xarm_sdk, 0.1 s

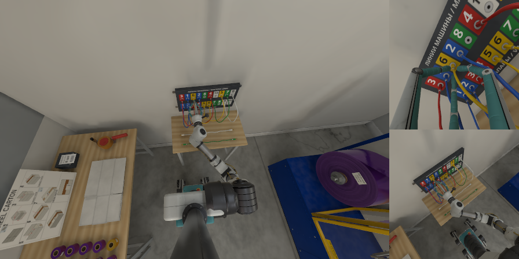R 702 -63 286, 99 4 -10, -10 -1 -99, 18, tips 0 -17 199, 12 8 199, -12 7 199. Base. Camera 44 -10 1137, 44 -4 -89, -9 -100 0
arm.set_servo_cartesian([702.5, -62.9, 285.6, -95.8, -0.3, -87.6])
arm.set_gripper_position(86)
arm.move_thumb(0.0, -16.6, 199.0)
arm.move_index(12.5, 7.8, 199.2)
arm.move_middle(-12.5, 7.2, 199.1)
base.move(0.0, 0.0, 0.0)

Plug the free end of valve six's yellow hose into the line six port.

arm.set_servo_cartesian([665.6, -63.8, 293.2, -95.8, -0.4, -87.5])
arm.set_gripper_position(145)
arm.move_thumb(0.0, -17.7, 199.4)
arm.move_index(16.5, 10.8, 200.2)
arm.move_middle(-20.5, 15.2, 201.1)
base.move(-0.2, 0.0, 0.0)
